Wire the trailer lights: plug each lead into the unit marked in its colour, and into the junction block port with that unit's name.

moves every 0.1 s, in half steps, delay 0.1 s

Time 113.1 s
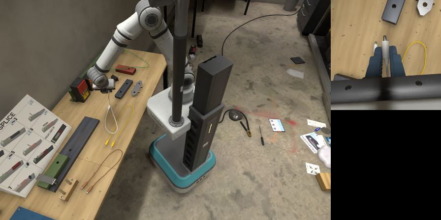C551 R411698458495589545600501510011e485590454

R498346500502476500500
R498346500502474500500
R498348500500474500500
R499348506500476500500
R501348514502476500500
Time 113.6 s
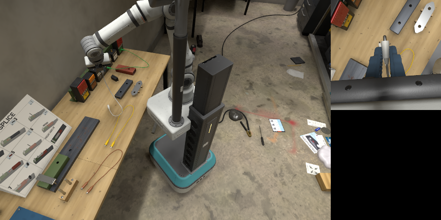C551 R411659459485589543595501532011e506584461

R506356534502476500500
R512368557502476500500
R519404596500476500500
R526444623500476500500
R533478642502476500500
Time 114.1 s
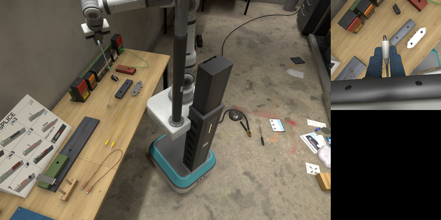C551 R415631477476589538586501551011e521583465

R538492645502476500500
R540500647502476500500
R540502647502476500500
R542502646502476500500
R544502646502476500500
